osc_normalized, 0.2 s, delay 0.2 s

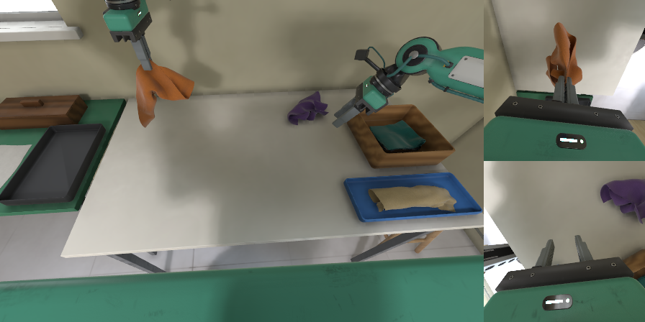R 570 -311 175, 8 48 -87, 87 -45 -17, 43. L 639 207 316, 0 -1 -100, -100 8 -1, 3. Head -3 53. Camera 129 -5 573, 60 -3 -80, -5 -100 0

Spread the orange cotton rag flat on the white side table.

[-0.011, 0.128, -0.008, 0.067, -0.061, 0.121, 0.18, -0.075, -0.139, 0.072, 0.002, 0.000, 0.024, 1.00, 0.000, 0.000]
